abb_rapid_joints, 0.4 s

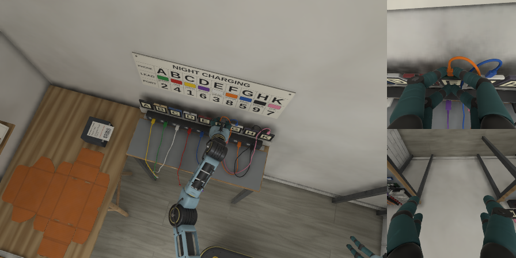R joints 27 76 22 132 -92 109 128, 390 -350 1056, 57 0 -82, 0 100 0, 112, tips 19 -66 131, 19 66 131, -19 66 131, -19 -66 131. L joints 70 29 -34 68 33 -74 106, 743 308 995, 77 7 -64, 4 -100 -7, 5, tips 19 8 129, 19 -13 131, -19 -5 130, -19 5 130. Torso joints 568. Base. Camera 267 294 2227, 32 10 -94, 28 -96 0
T_ROB_R: MoveAbsJ [26.6,75.6,22.0,132.3,-91.9,109.3,128.2], vmax, fine, tool0;
T_ROB_R: g_MoveTo 111.7;
T_ROB_R: Set_thumb [18.6,-65.9,131.1];
T_ROB_R: Set_index [18.6,65.8,131.2];
T_ROB_R: Set_middle [-18.6,65.8,131.2];
T_ROB_R: Set_ring [-18.6,-65.8,131.2];
T_ROB_L: MoveAbsJ [69.9,29.4,-34.3,67.8,32.7,-74.0,105.9], vmax, fine, tool0;
T_ROB_L: g_MoveTo 5.1;
T_ROB_L: Set_thumb [18.7,7.9,129.4];
T_ROB_L: Set_index [18.6,-13.4,130.6];
T_ROB_L: Set_middle [-18.6,-4.8,129.6];
T_ROB_L: Set_ring [-18.6,4.8,129.5];
Set_torso [568.4];
Set_base [0.0,0.0,0.0];

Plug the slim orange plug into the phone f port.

T_ROB_R: MoveAbsJ [26.8,76.2,21.2,132.0,-91.8,108.7,128.2], vmax, fine, tool0;
T_ROB_R: Set_thumb [18.6,-65.8,131.2];
T_ROB_R: Set_index [18.6,65.7,131.2];
T_ROB_R: Set_middle [-18.6,65.7,131.2];
T_ROB_R: Set_ring [-18.6,-65.7,131.2];
T_ROB_L: MoveAbsJ [69.2,28.9,-34.4,66.5,32.4,-72.5,105.7], vmax, fine, tool0;
T_ROB_L: g_MoveTo 0.0;
T_ROB_L: Set_thumb [18.6,-13.8,116.6];
T_ROB_L: Set_index [18.6,21.8,107.6];
T_ROB_L: Set_middle [-18.6,26.2,106.3];
T_ROB_L: Set_ring [-18.6,-26.1,106.3];
Set_base [0.2,0.2,0.0];
